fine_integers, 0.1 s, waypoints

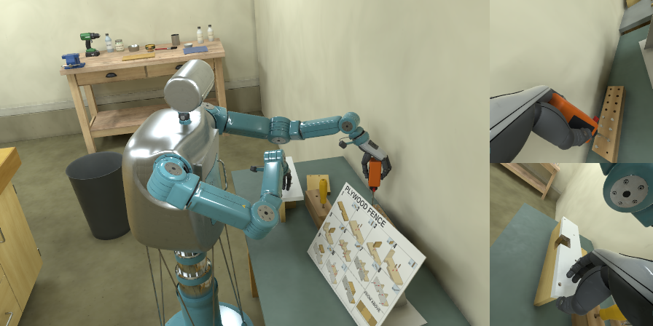R 357 163 146, 0 0 -100, 26 97 0, 41, tips 15 19 124, 21 75 126, 4 75 125. L 706 185 206, 2 -1 -100, -94 33 -2, 34, tips 27 -21 124, 20 -72 126, 3 -68 125. Base. Camera 489 -1272 1055, -16 87 -47, 99 14 -8
35723,16277,14558,4130,31137,-48,4052,1488,1912,12436,2098,7472,12552,375,7457,12525,70596,18534,20617,-18173,25508,-358,3416,2711,-2071,12419,2038,-7193,12566,312,-6780,12472,0,0,0

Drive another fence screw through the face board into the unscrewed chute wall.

35714,16269,14526,4251,31133,42,4114,1463,1914,12389,2076,7485,12539,372,7449,12529,70608,18543,20409,-18120,25425,-325,1971,2734,-4460,11816,2042,-5457,12148,404,-6008,12139,-12,6,1
